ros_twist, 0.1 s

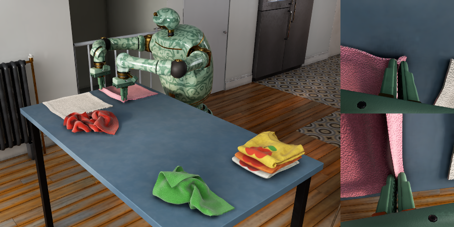R 606 -115 822, -1 4 -100, 100 8 0, 4. L 607 121 824, 0 -6 -100, 100 -7 0, 4. Base. Camera 1630 1733 1553, -59 -70 -40, -77 64 0

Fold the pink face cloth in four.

right_twist: {linear: {x: -0.057, y: 0.000, z: 0.083}, angular: {x: 0.00, y: 0.00, z: 0.00}}
right_gripper: {position: 0.002}
left_twist: {linear: {x: -0.058, y: -0.001, z: 0.085}, angular: {x: 0.00, y: 0.00, z: 0.00}}
left_gripper: {position: 0.000}
cmd_vel: {linear: {x: 0.000, y: 0.000}, angular: {z: 0.00}}
